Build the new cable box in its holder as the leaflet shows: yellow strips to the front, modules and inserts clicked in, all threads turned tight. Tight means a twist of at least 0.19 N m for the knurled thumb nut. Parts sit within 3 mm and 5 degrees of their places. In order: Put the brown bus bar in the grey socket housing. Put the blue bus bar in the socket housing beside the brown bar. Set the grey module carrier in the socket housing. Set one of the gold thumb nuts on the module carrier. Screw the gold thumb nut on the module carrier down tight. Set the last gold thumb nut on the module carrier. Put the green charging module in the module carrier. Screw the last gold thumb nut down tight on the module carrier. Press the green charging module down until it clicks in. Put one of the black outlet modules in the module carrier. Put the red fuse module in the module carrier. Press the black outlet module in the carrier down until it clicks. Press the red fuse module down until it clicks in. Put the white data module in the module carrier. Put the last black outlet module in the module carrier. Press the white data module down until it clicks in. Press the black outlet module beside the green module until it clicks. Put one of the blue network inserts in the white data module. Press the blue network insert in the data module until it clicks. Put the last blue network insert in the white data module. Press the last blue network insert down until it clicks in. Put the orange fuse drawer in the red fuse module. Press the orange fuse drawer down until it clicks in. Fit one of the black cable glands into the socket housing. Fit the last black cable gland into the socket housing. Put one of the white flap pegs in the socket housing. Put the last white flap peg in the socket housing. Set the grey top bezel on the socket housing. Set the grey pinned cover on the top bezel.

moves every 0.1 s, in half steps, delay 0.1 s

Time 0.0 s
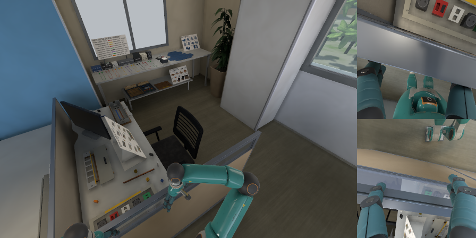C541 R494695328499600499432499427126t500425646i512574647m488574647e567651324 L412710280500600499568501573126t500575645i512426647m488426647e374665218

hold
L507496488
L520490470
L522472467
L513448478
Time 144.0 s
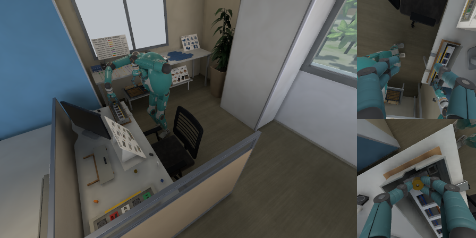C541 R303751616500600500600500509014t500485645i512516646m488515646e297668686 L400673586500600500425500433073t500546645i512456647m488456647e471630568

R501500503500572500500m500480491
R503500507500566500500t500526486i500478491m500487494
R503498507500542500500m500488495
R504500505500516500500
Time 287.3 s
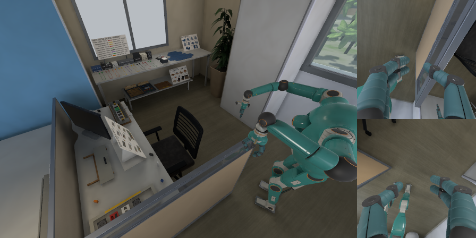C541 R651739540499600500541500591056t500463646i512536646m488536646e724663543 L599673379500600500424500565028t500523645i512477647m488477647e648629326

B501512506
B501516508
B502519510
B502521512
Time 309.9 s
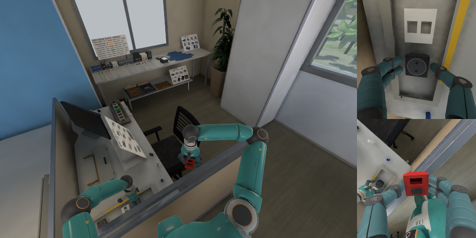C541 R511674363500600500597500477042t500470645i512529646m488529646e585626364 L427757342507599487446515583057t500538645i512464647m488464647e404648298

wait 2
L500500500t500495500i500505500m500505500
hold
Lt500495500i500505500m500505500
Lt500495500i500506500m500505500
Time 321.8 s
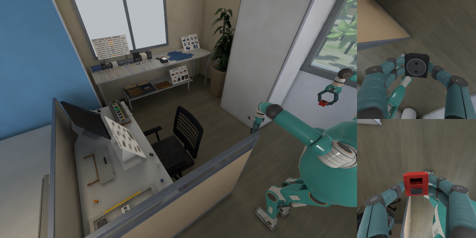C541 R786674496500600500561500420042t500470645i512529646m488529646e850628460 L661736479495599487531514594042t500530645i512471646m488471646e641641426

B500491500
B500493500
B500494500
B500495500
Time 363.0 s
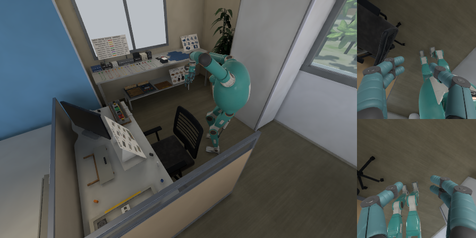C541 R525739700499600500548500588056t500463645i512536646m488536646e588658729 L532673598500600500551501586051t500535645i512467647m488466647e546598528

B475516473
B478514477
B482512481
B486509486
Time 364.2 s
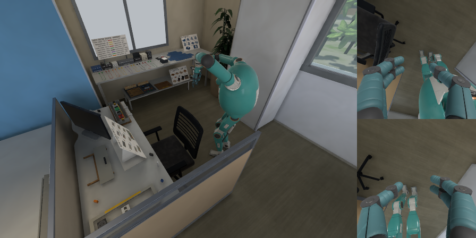C541 R549739693500600500557500582056t500463645i512536646m488536646e617658714 L545673591500600500561500580051t500535645i512467647m488466647e550598519

B470516497
B466519496
B462521495
B457524495
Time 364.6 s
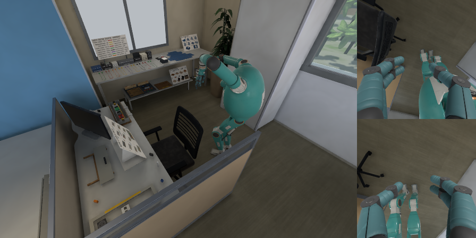C541 R559739680500600500558500581056t500463645i512536646m488536646e626658702 L554673579500600500561501579051t500535645i512467647m488466647e558598508

B454525495
B450527495
B447529494
B444531494
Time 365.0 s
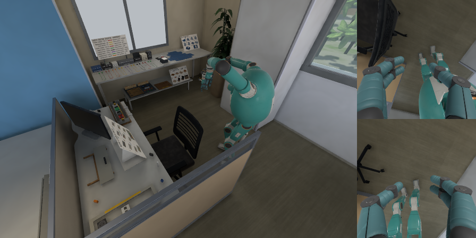C541 R575739662500600500560500580056t500463645i512536646m488536646e641658683 L568673560500600500563500578051t500535645i512467647m488466647e570598490

B442532494
B440533493
B440533493
B438534493
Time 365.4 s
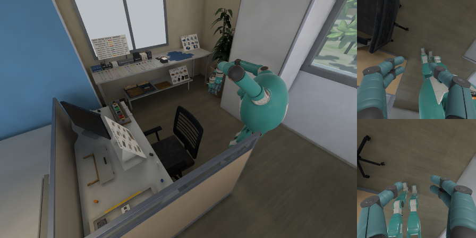C541 R594739638500600500561500579056t500463645i512536646m488536646e660658659 L585673537500600500564500577051t500535645i512467647m488466647e585598467

B437535493
B437535493
B438534493
B439534493
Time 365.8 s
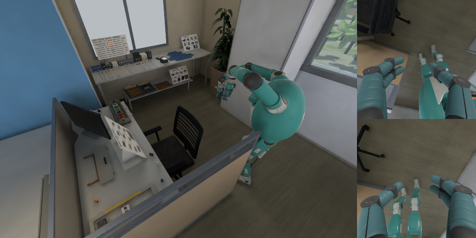C541 R613739613499600500563500578056t500463645i512536646m488536646e680658632 L602673512500600500566500575051t500535645i512467647m488466647e601598443

B441533494
B442532494
B444530494
B447528494
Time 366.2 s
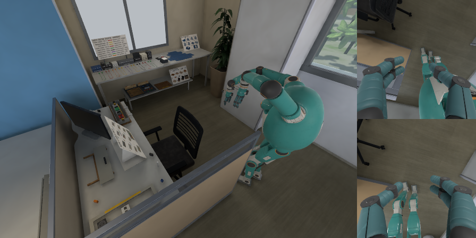C541 R630739589500600500564500576056t500463645i512536646m488536646e698658606 L617673488500600500567500574051t500535645i512467647m488466647e615598418

B451527495
B455525495
B459523495
B463521496
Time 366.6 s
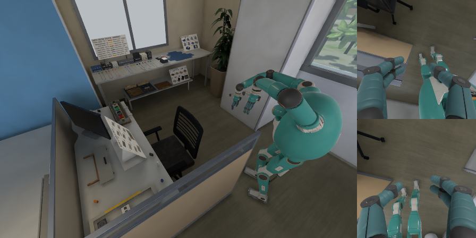C541 R644739569499600500566500575056t500463645i512536646m488536646e713658585 L629673468500600500569500573051t500535645i512467647m488466647e627598398

B467518496
B472515497
B476513498
B482510498
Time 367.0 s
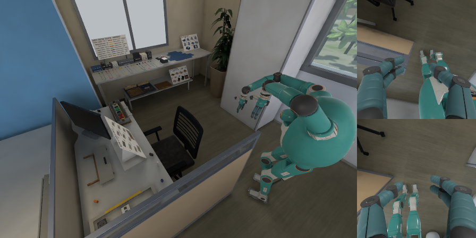C541 R653739556499600500566500575056t500463645i512536646m488536646e722658570 L637673455499600500569500572051t500535645i512467647m488466647e634598384

B488506498
B493503499
B497502501
B498505507
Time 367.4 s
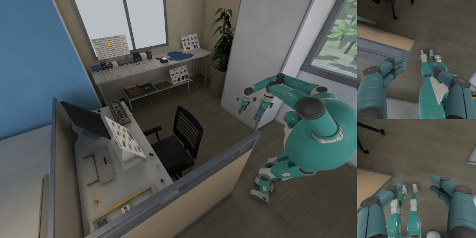C541 R656739551499600500567500574056t500463645i512536646m488536646e726658564 L640673451500600500570500572051t500535645i512467647m488466647e637598379

B496510515
B492516523
B489522531
B487526538
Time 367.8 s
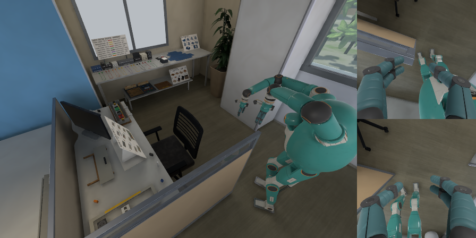C541 R649739542500600500563500578056t500463645i512536646m488536646e720658559 L638673441500600500566501576051t500535645i512467647m488466647e639598370

B485529543
B483531547
B483533550
B482534552
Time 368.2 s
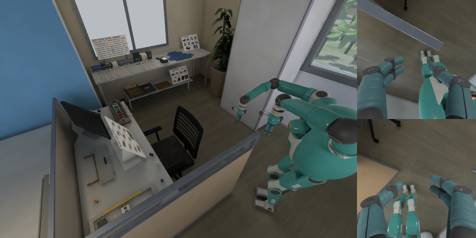C541 R634739514500600500551500586056t500463645i512536646m488536646e703658542 L638673413500600500555500584051t500535645i512467647m488466647e647598344

B482533551
B484531547
B485529544
B487526540
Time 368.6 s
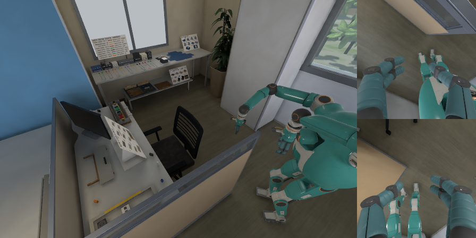C541 R623739481500600500538500593056t500463645i512536646m488536646e686658519 L642673381500600500541500591051t500535645i512467647m488466647e662598315

B489523534
B491518526
B494512518
B497506509
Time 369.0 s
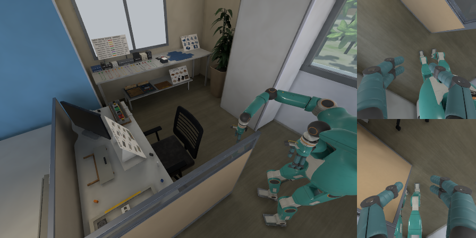C541 R618739459500600500528500596056t500463645i512536646m488536646e677658502 L646673362500600500532500595051t500535645i512467647m488466647e674598296

B500502502
B504502500
B509506500
B513510500
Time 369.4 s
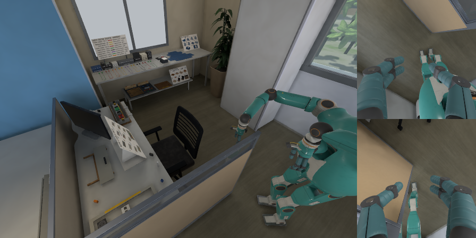C541 R617739458499600500527500596056t500463645i512536646m488536646e675658499 L646673360500600500531501595051t500535645i512467647m488466647e676598294

B517514499
B521517499
B526520499
B529523500
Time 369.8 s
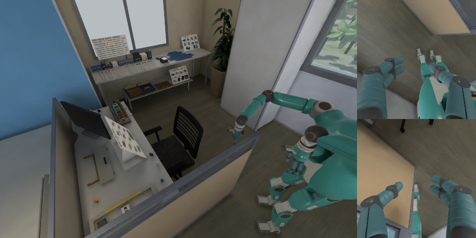C541 R608739452499600500528500596056t500463645i512536646m488536646e667658495 L637673355500600500531501595051t500535645i512467647m488466647e667598289

B532525499
B536527499
B539529499
B541532499
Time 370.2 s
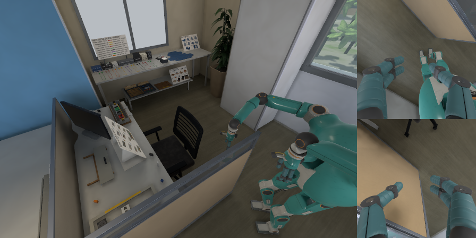C541 R592739443499600500528500596056t500463645i512536646m488536646e652658486 L620673346500600500532501595051t500535645i512467647m488466647e652598280

B544534499
B545535499
B547536498
B549537498
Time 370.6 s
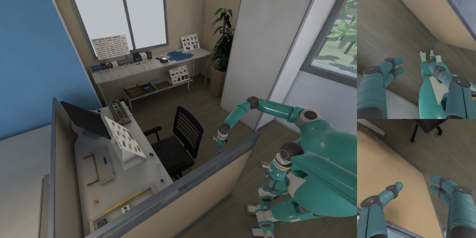C541 R570739431499600500528500596056t500463645i512536646m488536646e631658474 L599673333500600500532500595051t500535645i512467647m488466647e630598268

B550538499
B550538499
B550538498
B549538498
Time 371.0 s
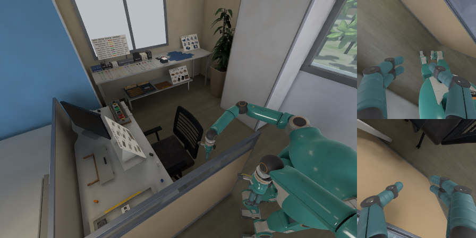C541 R546739418500600500529500596056t500463645i512536646m488536646e607658460 L574673320500600500532500595051t500535645i512467647m488466647e606598255

B548537499
B547536499
B545535499
B544534499
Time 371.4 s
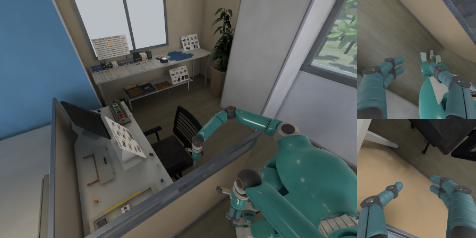C541 R523739405500600500529500596056t500463645i512536646m488536646e584658447 L551673307500600500533500594051t500535645i512467647m488466647e582598242

B542532499
B539530498
B536528498
B533525499
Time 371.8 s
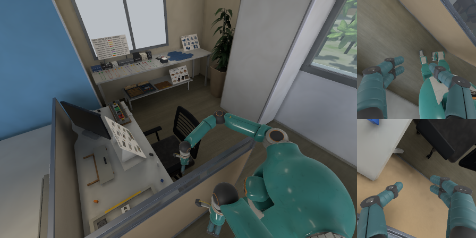C541 R503739394500600500530500596056t500463645i512536646m488536646e564658436 L530673296500600500533500594051t500535645i512467647m488466647e561598230

B529522500
B526520500
B522517499
B518514499
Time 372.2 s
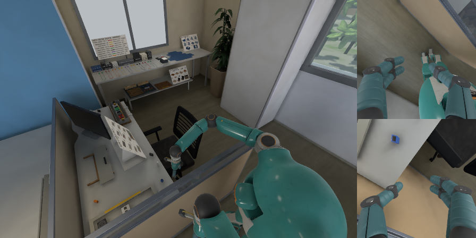C541 R490739387500600500530500595056t500463645i512536646m488536646e550658428 L517673289500600500533500594051t500535645i512467647m488466647e546598222

B514510500
B509507500
B504504500
B503502500
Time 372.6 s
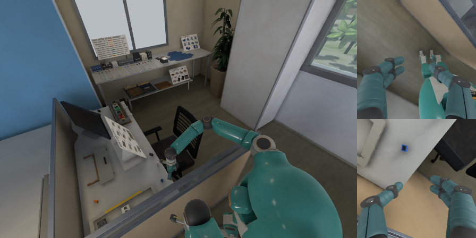C541 R484739383500600500530500595056t500463645i512536646m488536646e543658424 L510673286500600500533500594051t500535645i512467647m488466647e539598218

B508504500
B516510501
B524516502
B532520503
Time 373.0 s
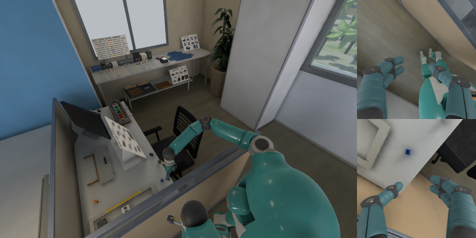C541 R479739381499600500530501595056t500463645i512536646m488536646e539658422 L506673284499600499533501594051t500535645i512467647m488466647e535598217

B539524503
B544528504
B549531504
B553534504
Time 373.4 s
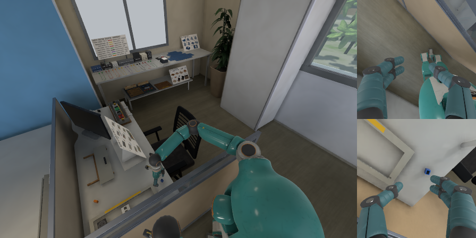C541 R459739371499600500529500596056t500463645i512536646m488536646e520658414 L487673274500600500532501595051t500535645i512467647m488466647e518598208

B556536505
B556535505
B556535505
B554535505
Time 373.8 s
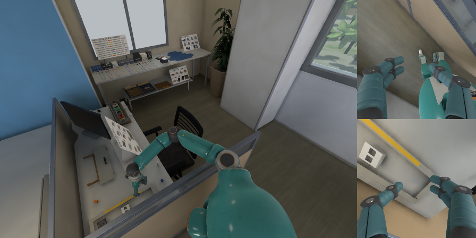C541 R431739357500600500527500596056t500463645i512536646m488536646e492658401 L460673260500600500531500595051t500535645i512467647m488466647e493598195

B553534504
B550531504
B545528504
B539525503
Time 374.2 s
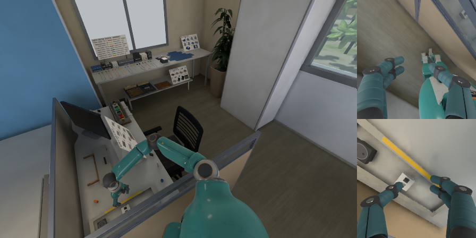C541 R405739343500600500526500597056t500463645i512536646m488536646e465658388 L435673247500600500530500596051t500535645i512467647m488466647e469598182

B533521503
B525516502
B518511502
B510506501
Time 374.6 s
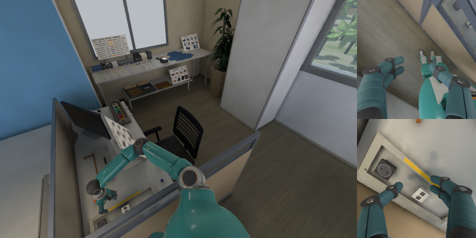C541 R390739335500600500525500597056t500463645i512536646m488536646e448658379 L421673239500600500529500596051t500535645i512467647m488466647e454598174

hold
hold
hold
hold
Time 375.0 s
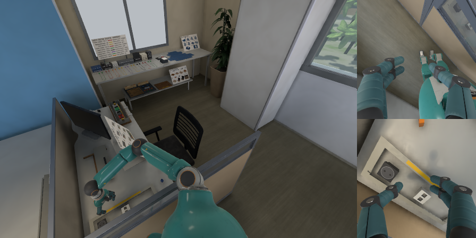C541 R389739335499600500525500597056t500463645i512536646m488536646e445658378 L421673238500600500529500596051t500535645i512467647m488466647e451598172

hold
hold
hold
hold
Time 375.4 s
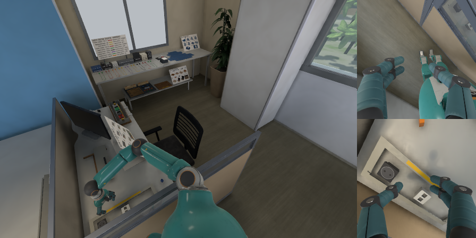C541 R389739335500600500525500597056t500463645i512536646m488536646e445658378 L420673238500600500529500596051t500535645i512467647m488466647e451598173

R495500485500484500500
R488500470500468500500
R484500456500454500500
R480500448500444500500
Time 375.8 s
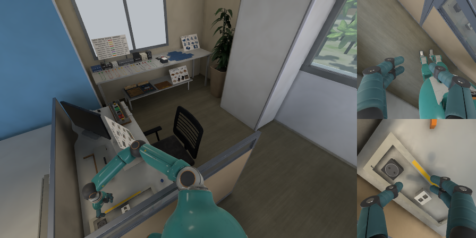C541 R387739330500600500509500600056t500463645i512536646m488536646e444658376 L420673238500600500529500596051t500535645i512467647m488466647e451598172

R478500443501440498500
R480500444501442498500
R481510447500444500500
R482522452500448500500
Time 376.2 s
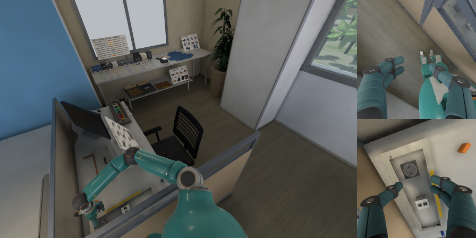C541 R382739318500600500465500594056t500463645i512536646m488536646e438660366 L420673238500600500529500596051t500535645i512467647m488466647e451598172

R490530471500468500500
R498528492500490500500
R500518500
R500506500499500502500
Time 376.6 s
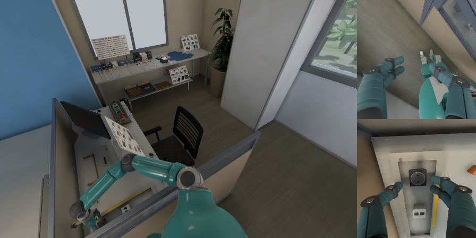C541 R380745313501600500447500585056t500463645i512536646m488536646e435664359 L420673238500600500529500596051t500535645i512467647m488466647e451598172

R500500500
hold
hold
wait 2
R501526505
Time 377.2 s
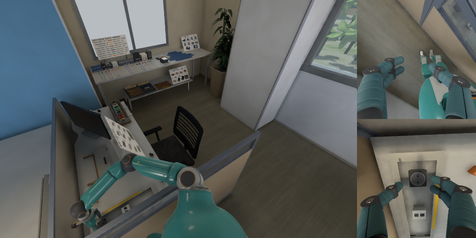C541 R380745313500600500447500585056t500463645i512536646m488536646e435665359 L420673238500600500529500596051t500535645i512467647m488466647e451598172

R504550509500502500500
R503552507
R501538503
R502520501
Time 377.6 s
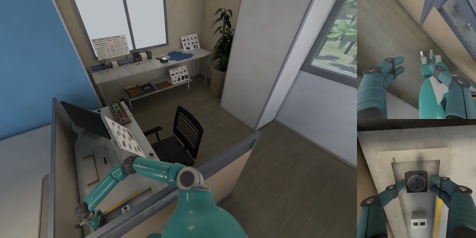C541 R381754314500600500448500585056t500463645i512536646m488536646e435669358 L420673238500600500529500596051t500535645i512467647m488466647e451598172

hold
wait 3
Rt500505500i500495500m500495500
hold
Ri500495500
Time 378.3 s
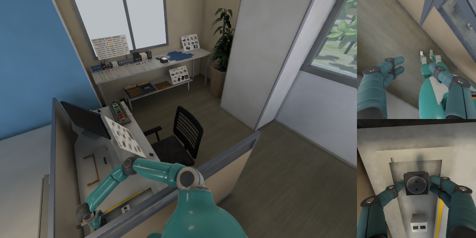C541 R381756314500600500448500585055t500464645i512535646m488535646e436671358 L420673238500600500529500596051t500535645i512467647m488466647e451598172

Rt500504500i500495500m500495500
Rt500504500i500495500m500495500
Rt500499500i500499500m500499500
Rt500510498i500493498m500493498
Rt500521494i500485496m500485496
Rt500530490i500478494m500479494
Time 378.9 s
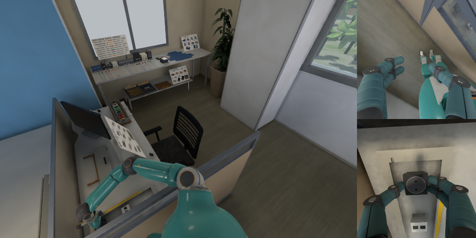C541 R381756314500600500448500585045t500468645i512530646m488530646e436671358 L420673238500600500529500596051t500535645i512467647m488466647e451598172

Rm500479494
Rt500529489i500477493m500477493
hold
hold
R500474500 Lt500503500i500497500m500497500
